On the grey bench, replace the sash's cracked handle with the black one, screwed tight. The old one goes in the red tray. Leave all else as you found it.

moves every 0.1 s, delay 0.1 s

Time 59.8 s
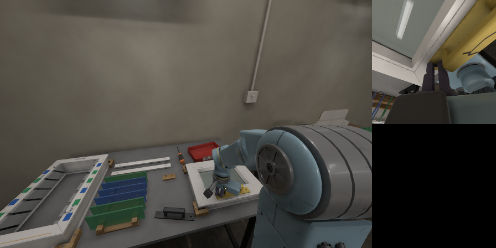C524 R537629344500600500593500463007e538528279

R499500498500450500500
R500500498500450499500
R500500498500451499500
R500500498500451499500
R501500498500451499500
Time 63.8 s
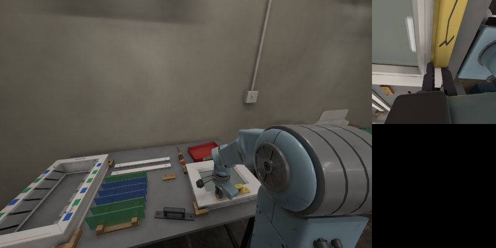C524 R537629345500600500541500409012e538528280

R503500500500549500500
R503500499500549501500
R502500499500549501500
R502500499500549500500
R502500498500550500500
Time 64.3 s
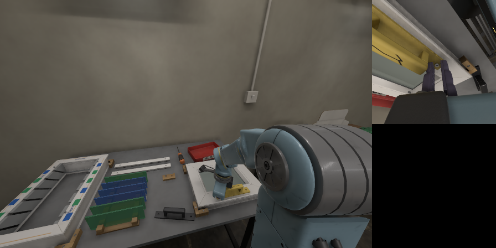C524 R539629345500600500443500418012e538528280

R502500498500548501500
R500500498500545501500
R499500498500535500500
R499500498500517500500
hold
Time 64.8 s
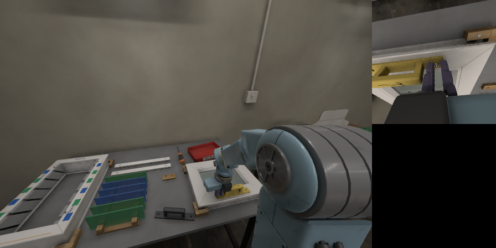C524 R539629344500600500402500480012e538528279

R500500500500500500500
hold
R499500500500497500487
R499500500500490500500
R499500500500478500500
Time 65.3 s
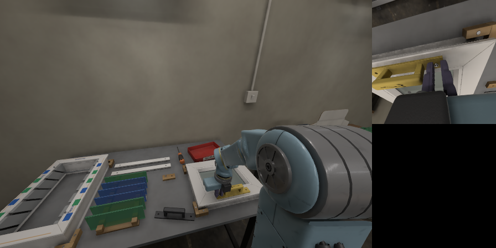C524 R539629344500600500403500477010e538528279

R499500501500463500500
R499500501500454500500
R498500501500451499500
R498500501500451499500
R498500501500451500500
